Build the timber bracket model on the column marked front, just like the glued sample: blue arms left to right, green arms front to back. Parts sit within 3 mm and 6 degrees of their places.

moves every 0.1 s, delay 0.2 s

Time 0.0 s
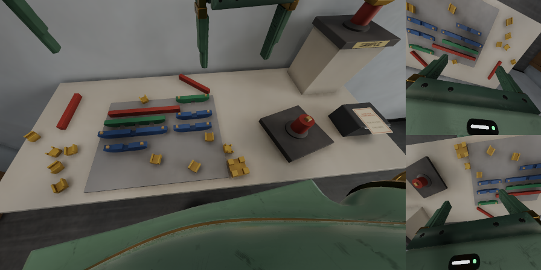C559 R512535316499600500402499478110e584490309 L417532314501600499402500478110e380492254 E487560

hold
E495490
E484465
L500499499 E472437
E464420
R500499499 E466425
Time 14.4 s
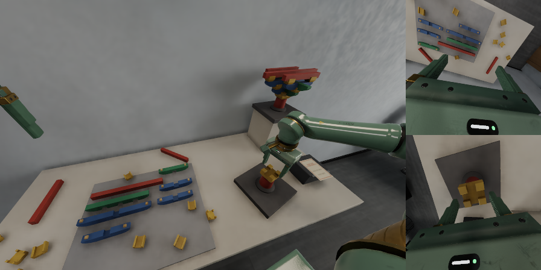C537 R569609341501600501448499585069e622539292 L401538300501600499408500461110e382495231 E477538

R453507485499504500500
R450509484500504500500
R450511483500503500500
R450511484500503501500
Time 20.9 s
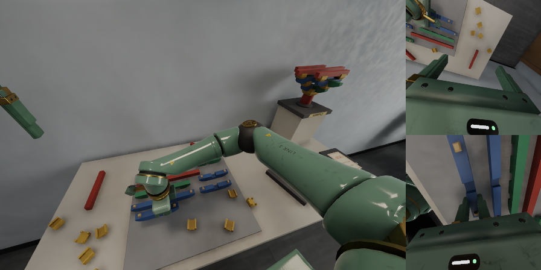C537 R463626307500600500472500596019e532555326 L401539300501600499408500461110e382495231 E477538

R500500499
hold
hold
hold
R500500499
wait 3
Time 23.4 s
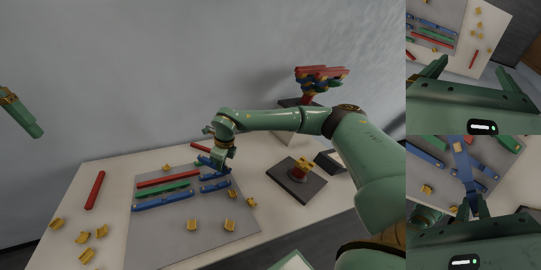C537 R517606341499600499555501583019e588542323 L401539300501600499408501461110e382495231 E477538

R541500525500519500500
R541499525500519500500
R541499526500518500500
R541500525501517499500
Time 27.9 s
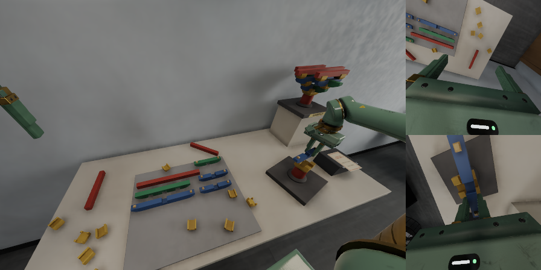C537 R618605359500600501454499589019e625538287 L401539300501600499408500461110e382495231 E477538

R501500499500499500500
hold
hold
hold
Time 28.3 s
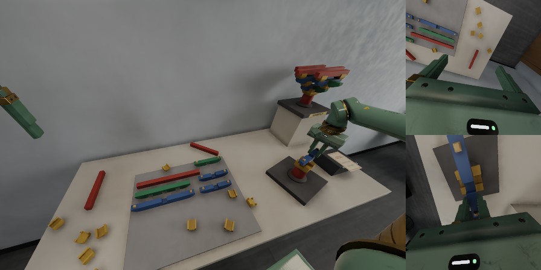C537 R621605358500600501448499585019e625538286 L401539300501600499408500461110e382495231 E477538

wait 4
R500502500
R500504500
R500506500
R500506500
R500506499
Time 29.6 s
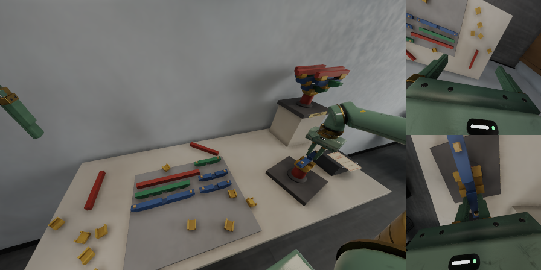C537 R621610359500600501448499585019e625538287 L401539300501600499408500461110e382495231 E477538

R500506499
R500504500
R500502500
hold
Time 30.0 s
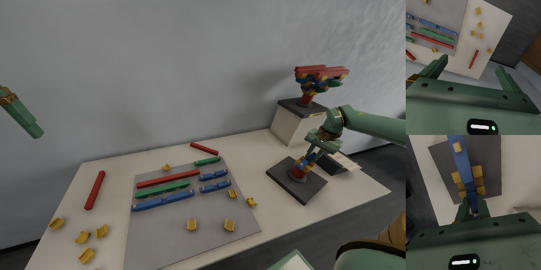C537 R621612358500600501448499585019e624539287 L401539300501600499408500461110e382495231 E477538

hold
hold
R500499499501500500514
R500499500501500500513
hold
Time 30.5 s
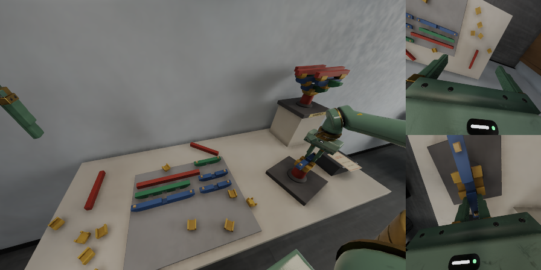C537 R621613359500600501448499585019e624539287 L401539300501600499408500461110e382495231 E477538

hold
R500496499
R500490499
R500484499
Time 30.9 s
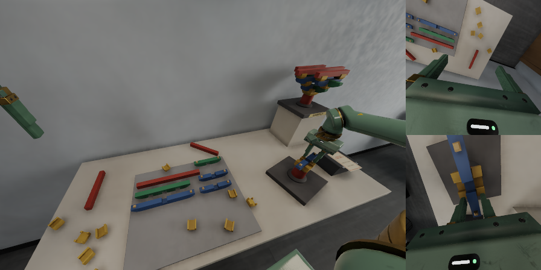C537 R621613359500600502448499585032e624539287 L401539300501600499408500461110e382495231 E477538

R498481500499501500500
R490484502499502500504
R476492504500502500500
R463501506500502499500
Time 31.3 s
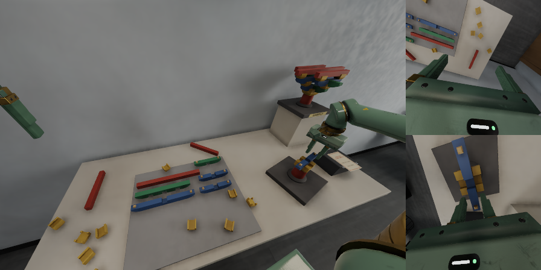C537 R620606359500600501449499586032e625538286 L401539300501600499408500461110e382495231 E477538

R455508508500503499500
R451511509500504500500
R451512509500503501500
R451512508500503500500e485503524
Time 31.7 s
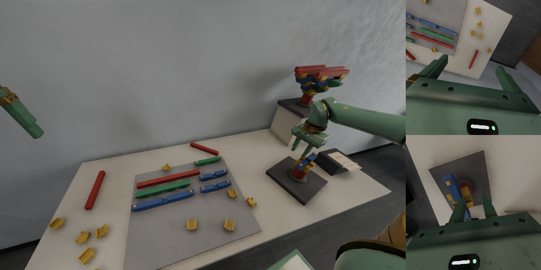C537 R603607362501600501453499588036e623539291 L401539300501600499408500461110e382495231 E477538

R451512508500503500500e482502525
R452511509500504500500e480503525
R452512509500504501500
R451511509500503501500
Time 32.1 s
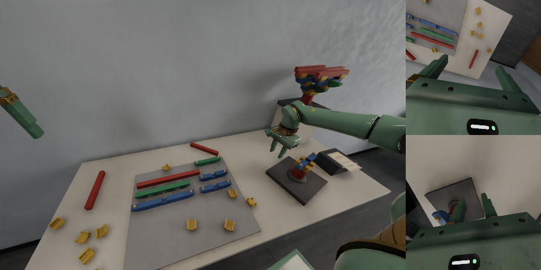C537 R581613366501600501457500590036e616541301 L401539300501600499408500461110e382495231 E477538

R451512509500503500500
R452512509501503500500
R451511509501503500500
R451512508500503500500
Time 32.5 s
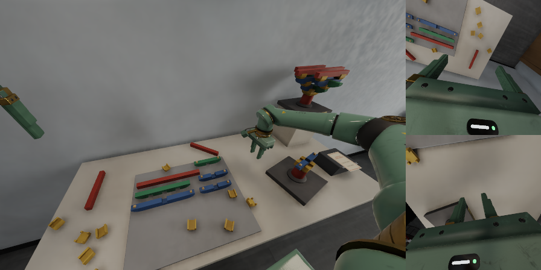C537 R559619369501600500462500593036e604544313 L401539300501600499408500461110e382495231 E477538

R451512509500503501500
R451511509501504501500
R451511509501504500500
R453511509501503500500
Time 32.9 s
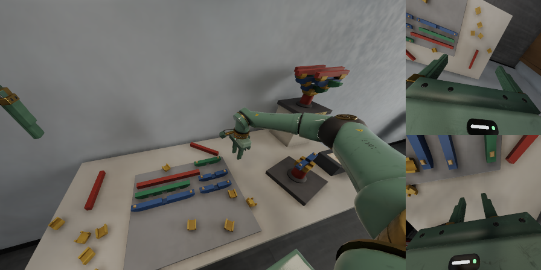C537 R537624373500600500467500594036e589548322 L401539300501600499408500461110e382495231 E477538

R456511508501503500500
R465508507
R477505505
R488503502500501501500
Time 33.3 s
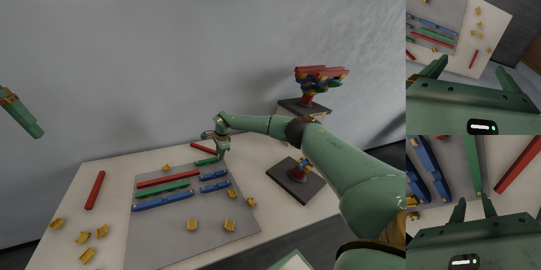C537 R517629376501600500472501596036e570553328 L401539300501600499408500461110e382495231 E477538

R496501501
R499499500
R500499500501499500500
hold
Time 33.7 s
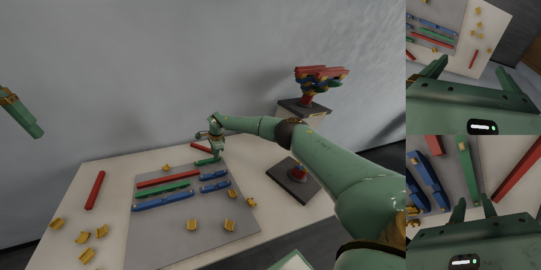C537 R512631377500600499473501596036e562555329 L401539300501600499408500461110e382495231 E477538

hold
R498504500
R496510500
R497515500
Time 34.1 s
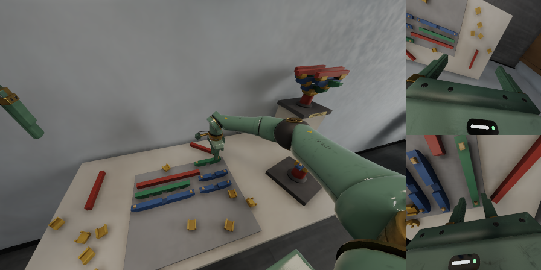C537 R512631378500600500473500596036e563555329 L401539300501600499408500461110e382495231 E477538

R499517500
R500514500
R501509500
R500504500
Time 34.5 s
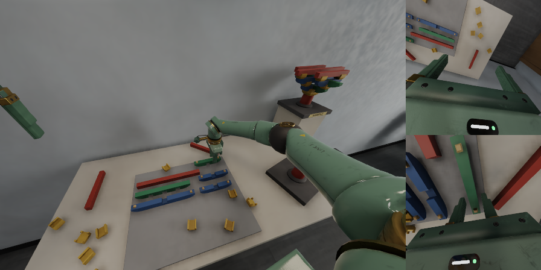C537 R511638378500600500472500596036e559558328 L401539300501600499408500461110e382495231 E477538

hold
hold
R500500499500500500464
hold
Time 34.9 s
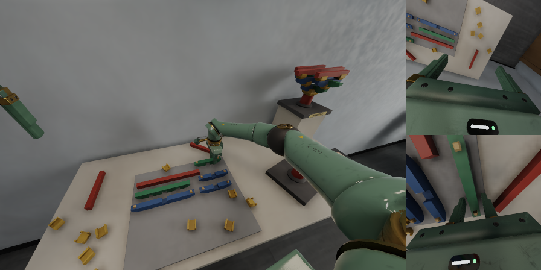C537 R511639378500600500472500596036e558559328 L401539300501600499408500461110e382495231 E477538

hold
hold
R501498500
R501493500
R500486500
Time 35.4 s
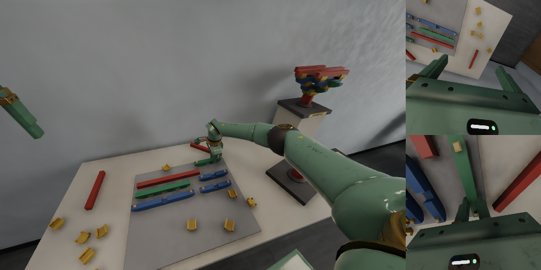C537 R511640378500600500472500596019e558560328 L401539300501600499408500461110e382495231 E477538

R500477499
R500471499
R500475499
R501484499
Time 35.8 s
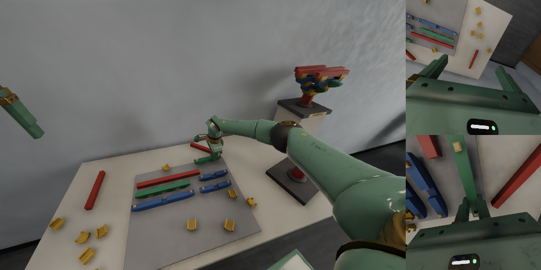C537 R511634378500600500473500596019e560556329 L401539300501600499408500461110e382495231 E477538

R500492499
R500497500
hold
hold
